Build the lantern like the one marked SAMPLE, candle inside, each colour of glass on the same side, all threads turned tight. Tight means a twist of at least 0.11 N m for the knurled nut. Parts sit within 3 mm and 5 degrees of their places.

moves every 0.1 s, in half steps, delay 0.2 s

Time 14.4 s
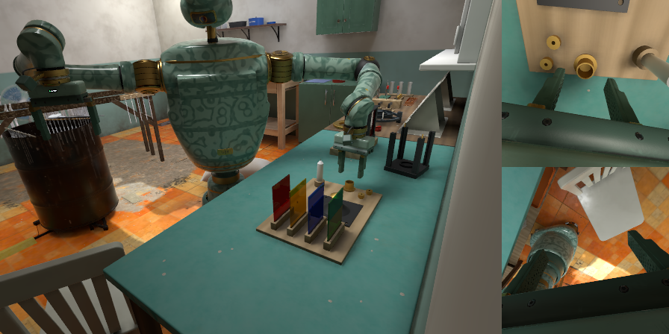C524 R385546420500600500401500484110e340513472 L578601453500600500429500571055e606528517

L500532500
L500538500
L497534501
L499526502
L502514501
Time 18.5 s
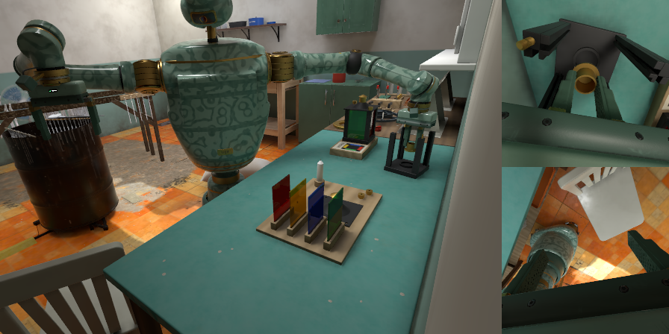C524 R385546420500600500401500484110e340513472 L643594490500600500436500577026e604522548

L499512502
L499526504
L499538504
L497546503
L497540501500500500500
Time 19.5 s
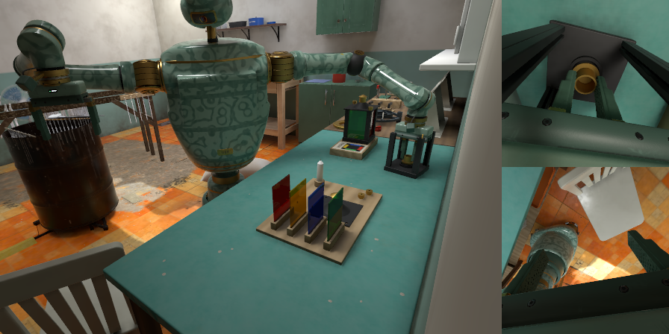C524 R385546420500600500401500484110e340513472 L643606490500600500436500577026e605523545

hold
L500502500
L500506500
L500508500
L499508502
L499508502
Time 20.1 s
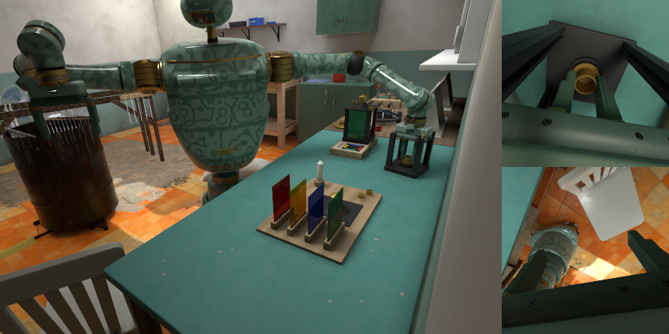C524 R385546420500600500401500484110e340513472 L643607490500600500436500577026e605523544

L500506500
L500504500
hold
L500500500
hold
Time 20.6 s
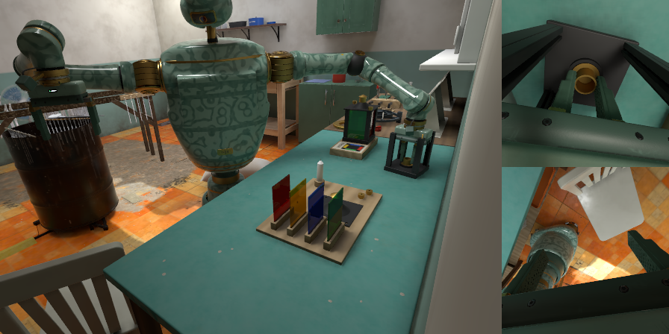C524 R385546420500600500401500484110e340513472 L643609490500600501436500577026e606523544

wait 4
L500500500500500500514
hold
hold
hold
L500496500
L500484500
L500466500
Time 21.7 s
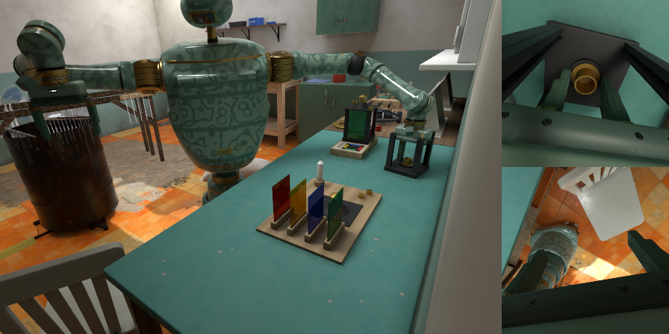C524 R385546420500600500401500484110e340513472 L643609490500600501436499577040e606523544

L500444500
L500426500
L499418502
L498416499
L493416497
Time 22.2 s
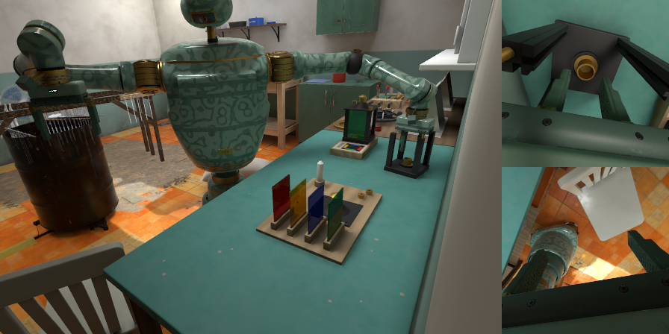C524 R385546420500600500401500484110e340513472 L643595490500600500436500577040e604522549

L479418494
L448440484
L419464476502498501500e496498509
L406484471e499500504
L402498471499498502505e500500500
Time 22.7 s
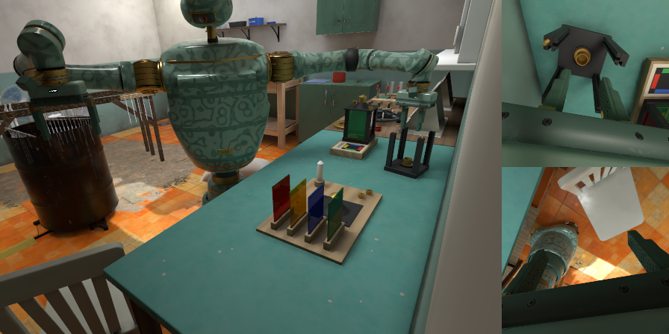C524 R385546420500600500401500484110e340513472 L635575487500600500435500576040e603520552

L400504470499498502500e502500494
L397508472e505502487
L398512470501498503500
L399512468
L400512470499498502500
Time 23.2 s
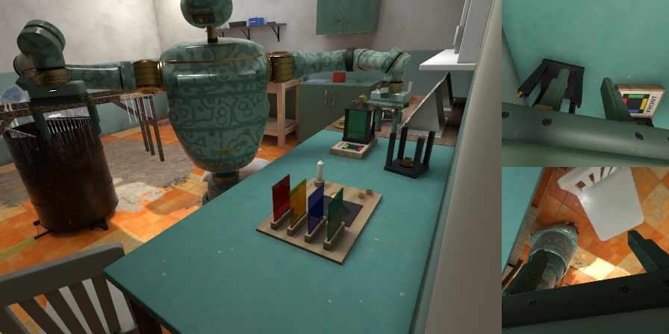C524 R385546420500600500401500484110e340512472 L608575479501600500434501575045e604520550

L400510470499498502500
L400510470
L400512470
L402514471499498502500
L404516472
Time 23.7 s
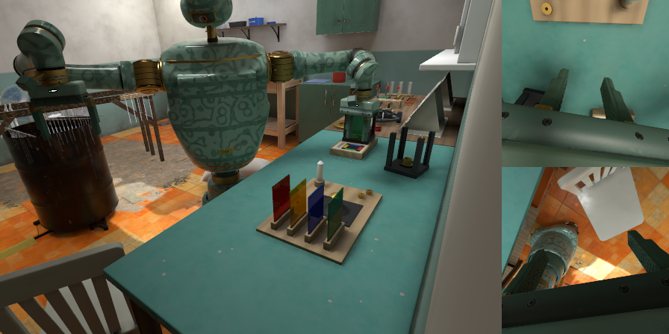C524 R385546420500600500401500484110e340512472 L581578470501600500433501574045e607521536

L409520474499498502500
L421524478
L447524486
L473520492
L490512498
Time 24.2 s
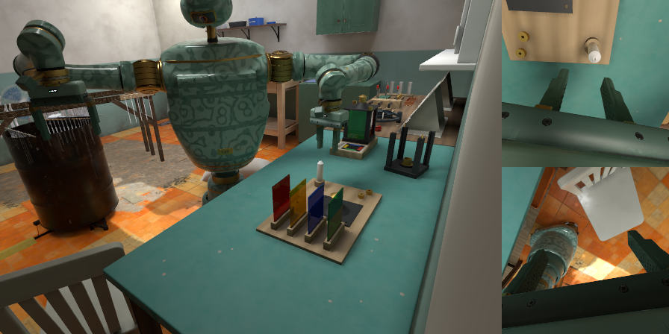C524 R385546420500600500401500484110e340512472 L557584463501600500432500573045e606526516

hold
hold
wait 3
L502500501
hold
hold
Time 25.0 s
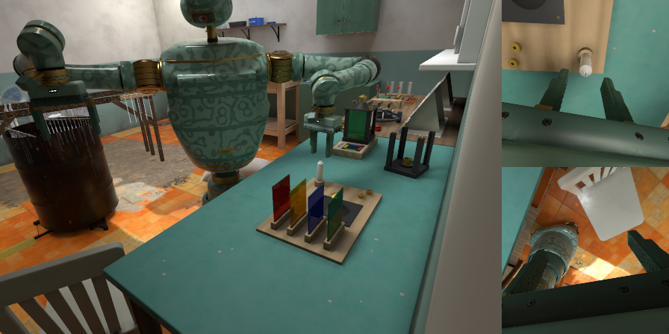C524 R385546420500600500401500484110e340512472 L556586463500600500432500573045e605526514

L499500502
L499508502
L501520503e500502500
L501536503e499504497
L499544502
L499542502
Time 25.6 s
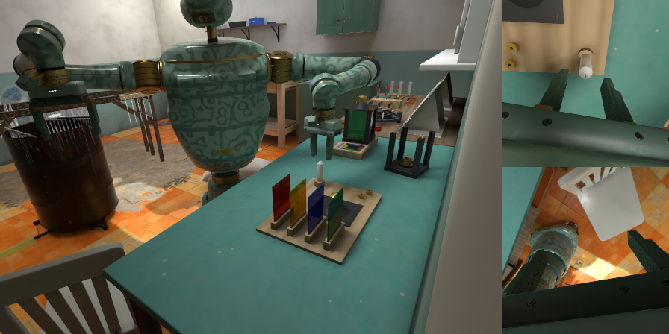C524 R385546420500600500401500484110e340513472 L556591463500600500432500573045e605527514

L499534502500500500500
L500524500
L500516500
L499508502
L499502502
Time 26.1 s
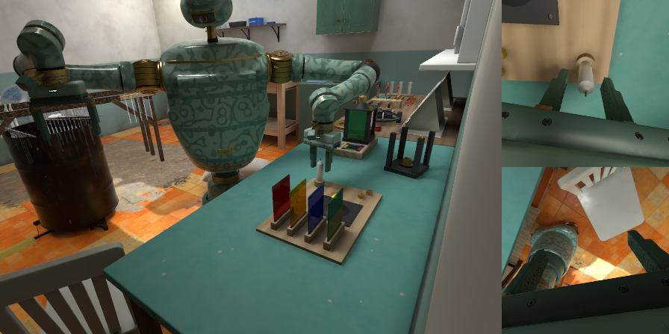C524 R385546420500600500401500484110e340513472 L556600463500600500432500573045e605530513

hold
L500500500500500500460
L500500500500500500460
L500498500500500500460
L499498502500500500481
hold
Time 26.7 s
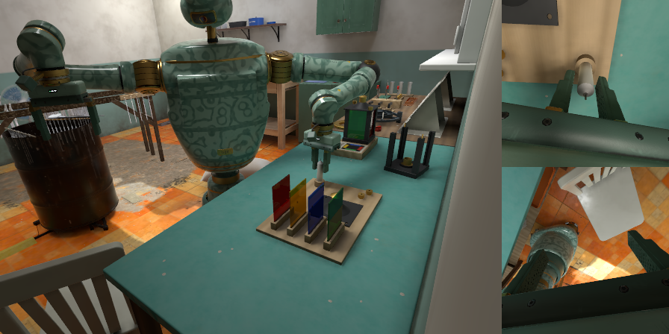C524 R385546420500600500401500484110e340513472 L556600463500600500432500573019e605530513

hold
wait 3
L500484500
L502468501
L507452503
L518438505
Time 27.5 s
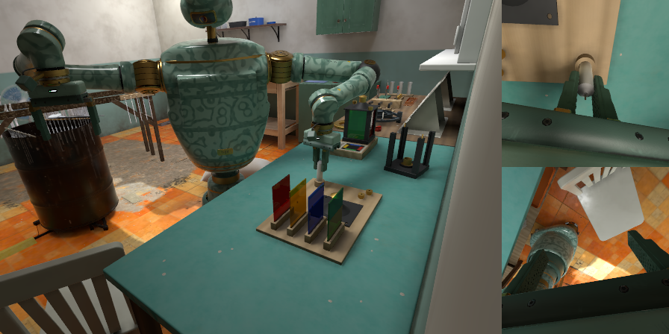C524 R385546420500600500401500484110e340513472 L556598463500600500432500573019e605529514

L540434513500498500500
L565438521500496500500
L582446525
L590452528503496499500
L594460529503496499500
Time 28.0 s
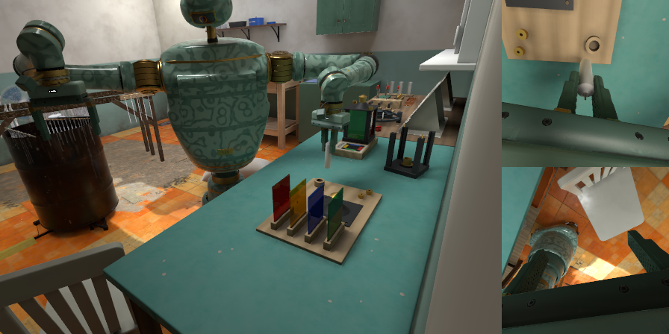C524 R385546420500600500401500484110e340513472 L566581466500600499430500572019e607522529

L596464530501496498500
L596466530500496500500
L596466530500496500500
L596468530501496498500e491500540
L596468530501496498500e492504531
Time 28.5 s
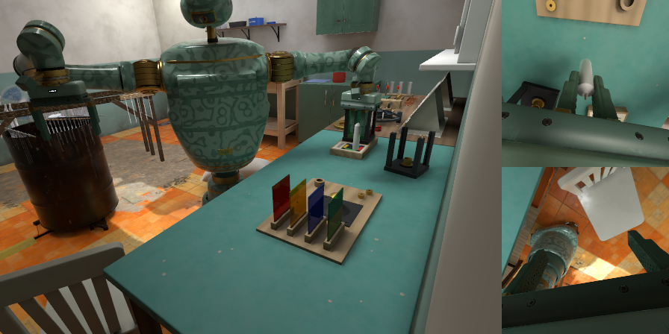C524 R385546420500600500401500484110e340513472 L592570474499600500428499569019e605519547

L596468530501496498500
L596468530501496498500
L598470529501496498500
L598476529501496498500
L597492531501496498500
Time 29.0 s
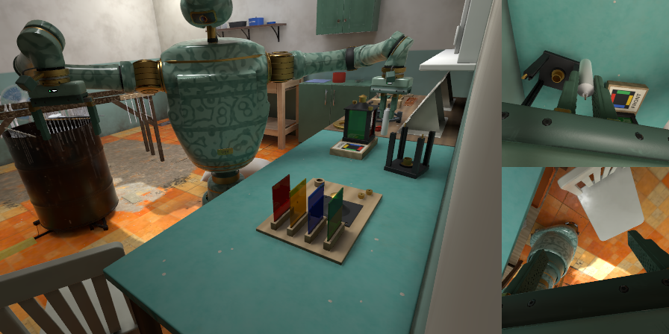C524 R385546420500600500401500484110e340513472 L619562483499600500426499567019e603519552

L594510529499496497500e503506493
L571542521e501510496
L544570513501498496500e500510500
L521584506e499508504
L506580502e500512504
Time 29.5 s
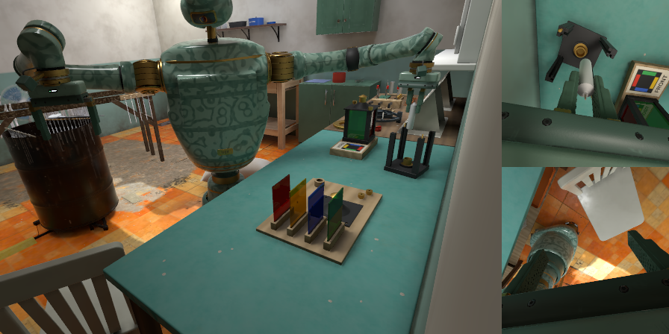C524 R385546420500600500401500484110e340513472 L642566490499600500424499565019e604520550

L500562500e499506502
L500540500
L499520502
hold
hold
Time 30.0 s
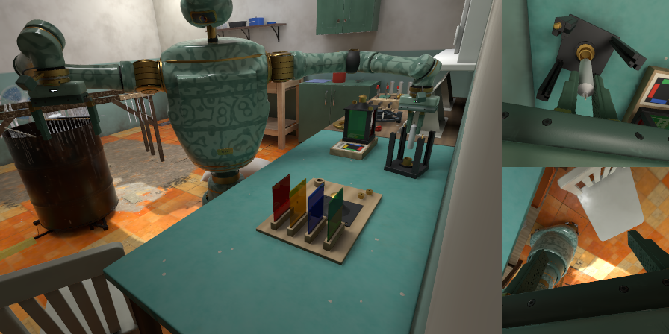C524 R385546420500600500401500484110e340512472 L643583490500600500423500564019e604522551

hold
L500508500
L500520500
L500532500
L500536500498500499500
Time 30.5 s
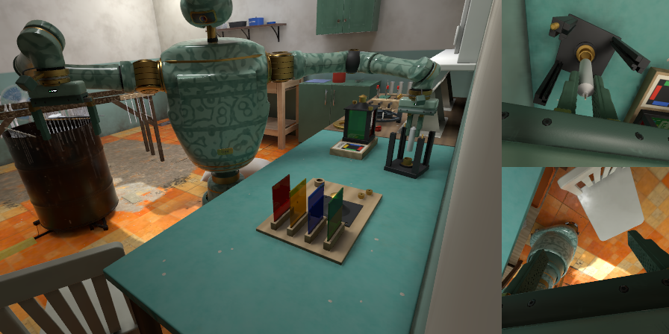C524 R385546420500600500401500484110e340512472 L643586490500600500423500564019e604522550

L500532500
L500522500
L499512502
hold
hold
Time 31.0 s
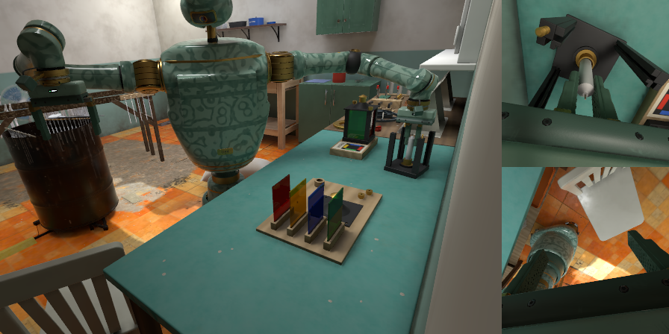C524 R385546420500600500401500484110e340512472 L643593490500600500423500564019e604522549

hold
L500500500
L500504500
L498508499
L498510499
L500510500
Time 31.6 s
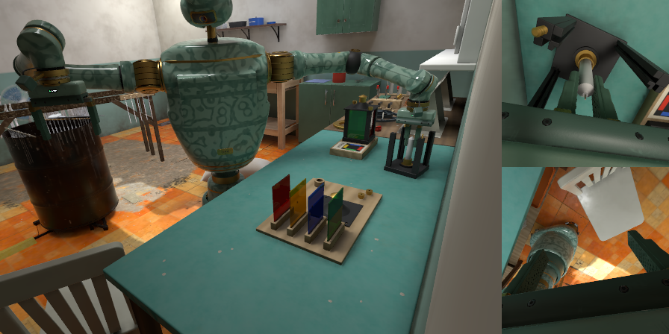C524 R385546420500600500401500484110e340512472 L643594490500600500423500564019e604522549

L500508500
L499508502
L499510502
hold
L500502500
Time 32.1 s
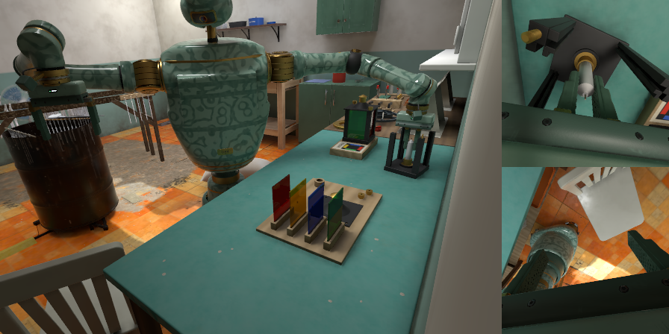C524 R385546420500600500401500484110e340512472 L643597490500600500423500564019e604522548

L500500500
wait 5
L500500500500500500513
hold
hold
hold
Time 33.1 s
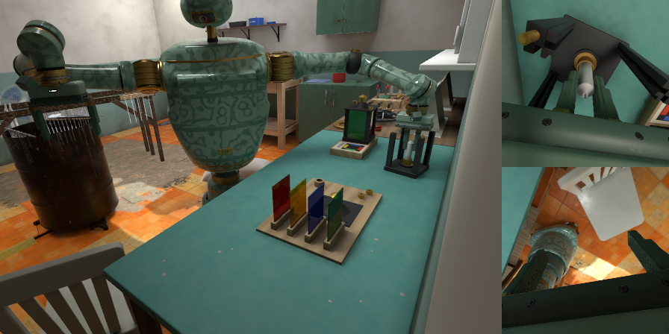C524 R385546420500600500401500484110e340512472 L643597490500600500423500564032e604522548

L499492502
L499478502
L500458500
L500434500
L491422495
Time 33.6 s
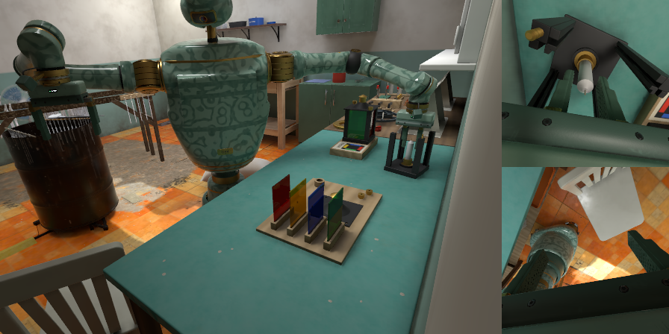C524 R385546420500600500401500484110e340512472 L643592490501600500423501564032e604522550

L475422486
L452432473
L430456458500498500500
L415476448500498500503
L409488446
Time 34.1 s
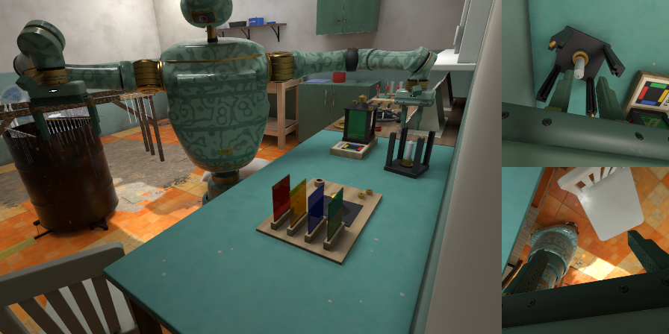C524 R385546420500600500401500484110e340512472 L633573484501600499423501564032e604520551

L409494448
L407500445
L407502445499498502500
L406500445
L409500446
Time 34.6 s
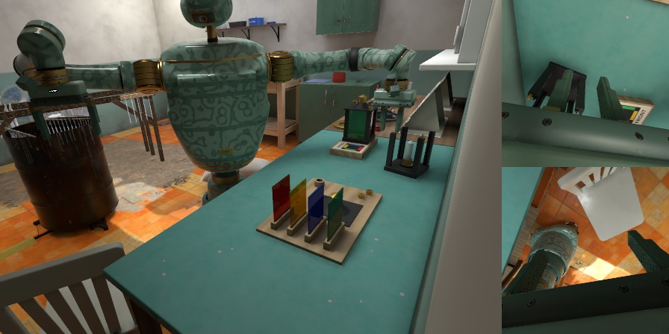C524 R385546420500600500401500484110e340512472 L608572469502600499422502563035e606520542

L409502446
L407500445499498502500e503504424
L409500446e498500422
L411500447e493500418
L410500449500500500500
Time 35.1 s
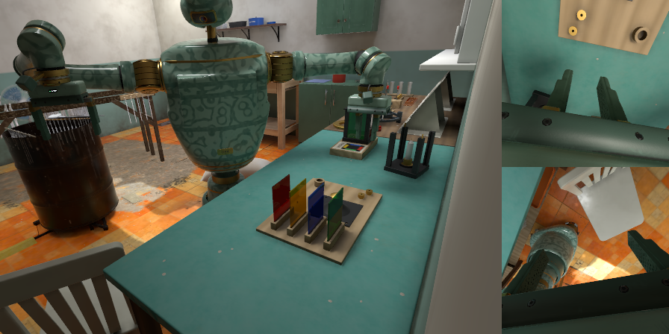C524 R385546420500600500401500484110e340512472 L583572454501600499422502562035e607521522

L410500449
L409500446498498499500
L411500447
L411500447
L409500446
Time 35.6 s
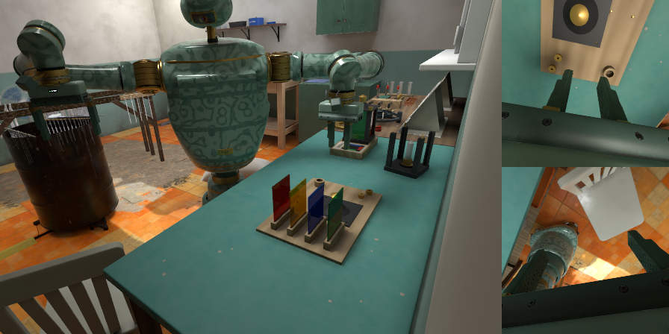C524 R385546420500600500401500484110e340513472 L558572439502600499421502561035e600521497

L409500446
L411500447497498501500
L411502447
L415508448
L419512450
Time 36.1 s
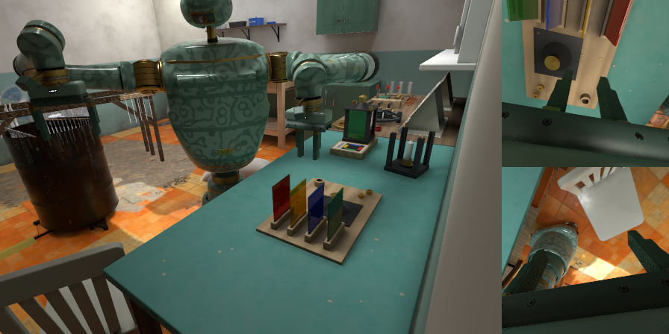C524 R385546420500600500401500484110e340513472 L533573424502600499420503560035e584520474

L434516460
L458520475
L481518488
L495508496
hold
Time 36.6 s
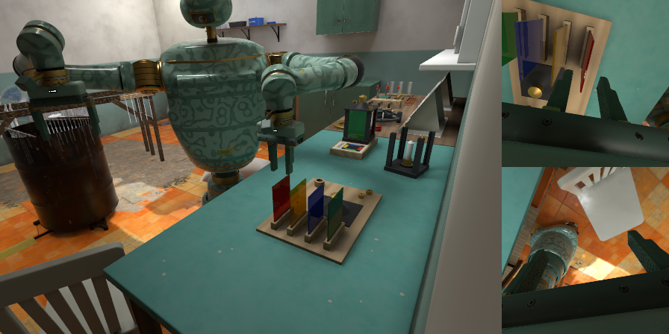C524 R385546420500600500401500484110e340513472 L518577414502600499420503560035e571522463

L502500501500498500500
hold
hold
L500512500
L502528501
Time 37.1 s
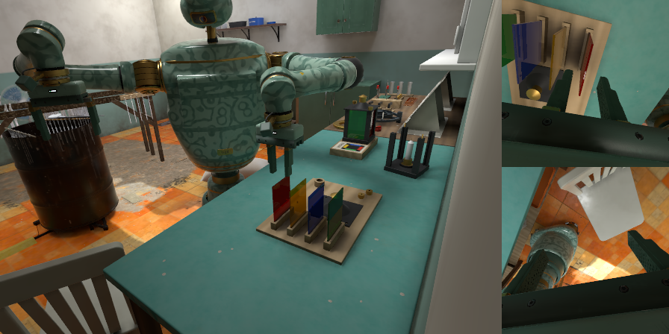C524 R385546420500600500401500484110e340513472 L518578414502600499420503560035e571522463

L502540501
L503542499498498499500
L500534500
L501524503
L499512502
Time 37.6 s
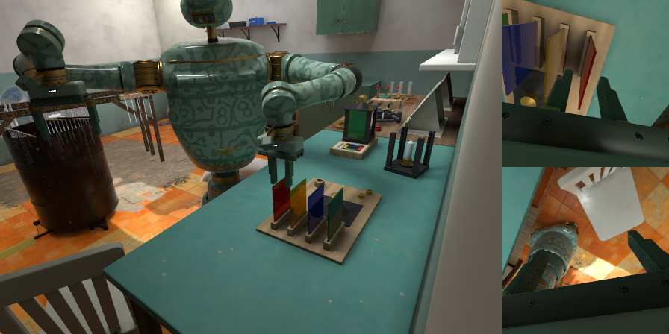C524 R385546420500600500401500484110e340513472 L518588414503600498419503559035e571528463

hold
hold
L502498501500500500465
hold
hold
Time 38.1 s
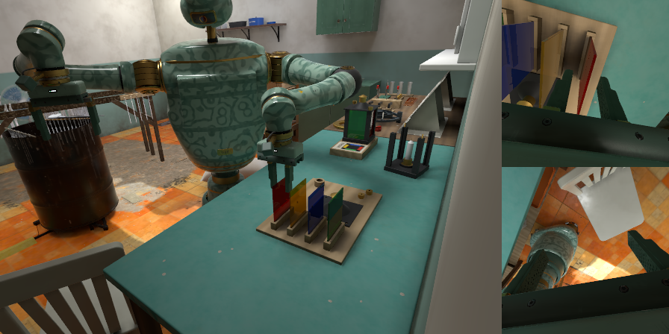C524 R385546420500600500401500484110e340513472 L518589414503600498419503559017e571529463

hold
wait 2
L500484500
L501468503
L505452508
L515444516500502500500
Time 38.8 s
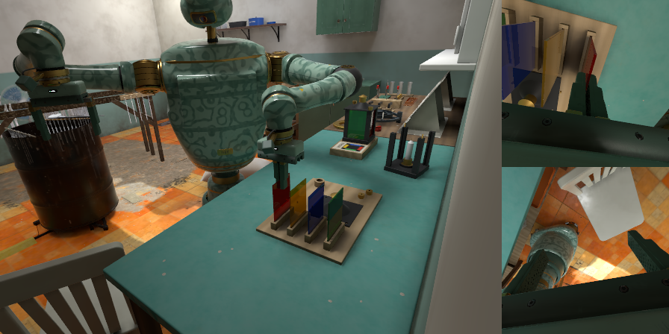C524 R385546420500600500401500484110e340513472 L518586414502600498419503559002e571527463

L540448537
L563454554500504500500
L576460563502506501500
L579466567503506499500
L579472567
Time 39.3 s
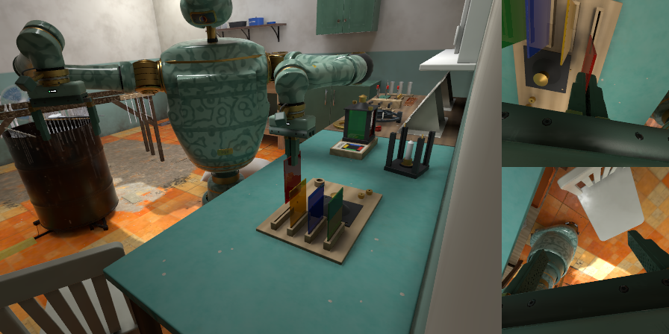C524 R385546420501600500401500484110e340513472 L531573425502600497421503561002e584519474

L579472567503504499500
L581472567502506501500
L585474564502506501500
L586474561501504498500
L586474556501504498500
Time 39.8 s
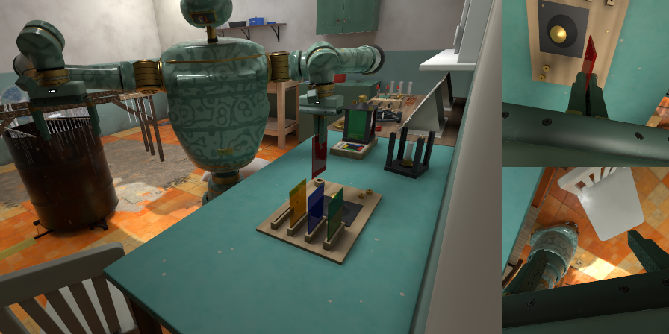C524 R385546420501600500401500484110e340513472 L553565443502600498424503565002e600517498

L588474555502506501500
L590474551502506501500
L593476548503504499500
L596476545503504499500
L596476541501504498500
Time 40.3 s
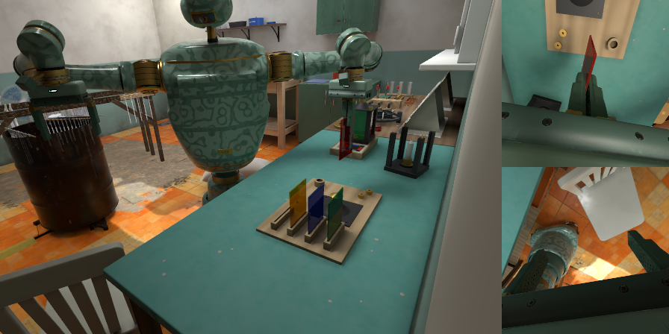C524 R385546420501600500401500484110e340513472 L578558457501600498427502569002e607518523

L598476540501504498500
L600476536500504500500
L601476532502504501500
L602478530503504499500
L602478530501504498500
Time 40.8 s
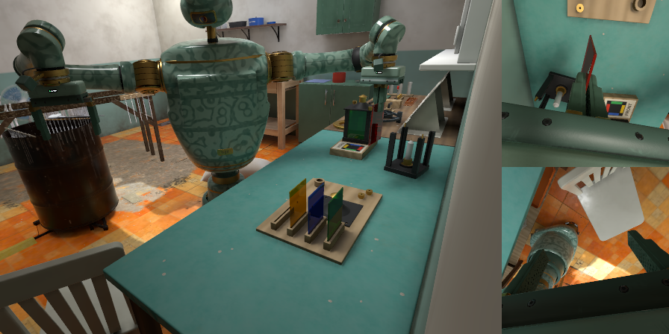C524 R385546420500600500401500484110e340513472 L605552468500600499430501571002e606519537

L602478530501504498500
L602478530501504498500
L604482529500504500500
L603490528500504500500
L594504527501504498500
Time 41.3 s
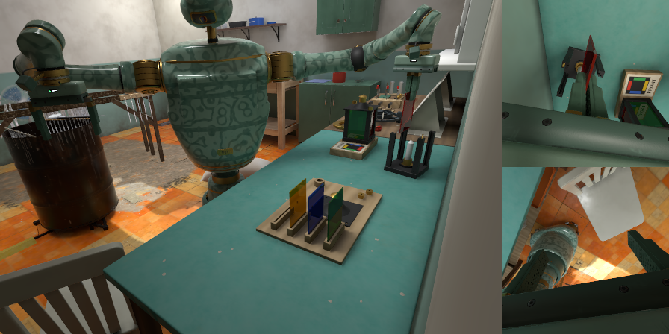C524 R385546420500600500401500484110e340513472 L632547476499600499433500574002e606519538

L582518525
L554526516501502498500
L527528508501502498500
L509516504
hold
